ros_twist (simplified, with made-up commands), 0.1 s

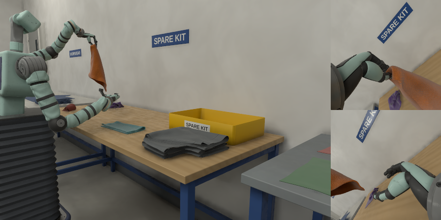R 540 -138 190, 24 96 12, 97 -25 1, 56, tips 12 5 105, 18 73 105, 4 74 105. L 557 78 528, 42 -1 -91, -91 1 -42, 0, tips 13 -31 105, 19 -45 106, 7 -43 106. Base. Camera -321 -1569 349, 68 71 -16, 72 -69 0

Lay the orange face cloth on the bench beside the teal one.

right_twist: {linear: {x: 0.047, y: 0.115, z: 0.013}, angular: {x: 0.39, y: -0.11, z: -0.02}}
right_gripper: {position: 0.056}
right_thumb: {thumb_x: 0.000, thumb_y: 0.000, thumb_z: 0.000}
right_index: {index_x: 0.000, index_y: 0.000, index_z: 0.000}
right_middle: {middle_x: 0.000, middle_y: 0.000, middle_z: 0.000}
left_twist: {linear: {x: 0.000, y: -0.008, z: 0.033}, angular: {x: 0.01, y: 0.02, z: -0.14}}
left_gripper: {position: 0.000}
left_thumb: {thumb_x: 0.000, thumb_y: 0.000, thumb_z: 0.000}
left_index: {index_x: 0.000, index_y: 0.000, index_z: 0.000}
left_middle: {middle_x: 0.000, middle_y: 0.000, middle_z: 0.000}
cmd_vel: {linear: {x: 0.000, y: 0.000}, angular: {z: 0.00}}
